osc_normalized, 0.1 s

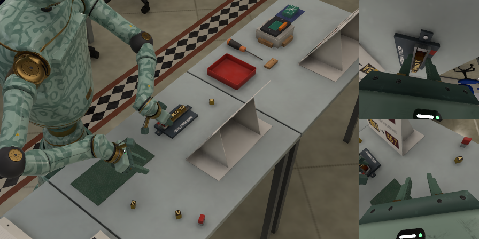R 435 -285 112, 65 30 -70, 43 -90 1, 40. L 451 12 39, 26 46 -85, -87 49 0, 34. Base. Camera 772 -1331 1474, -13 68 -72, 98 18 -1

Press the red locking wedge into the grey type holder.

[0.047, -0.025, -0.005, 0.000, 0.000, -0.028, 0.22, 0.001, -0.002, 0.035, 0.000, 0.000, 0.000, 0.38, 0.000, 0.000, 0.000]
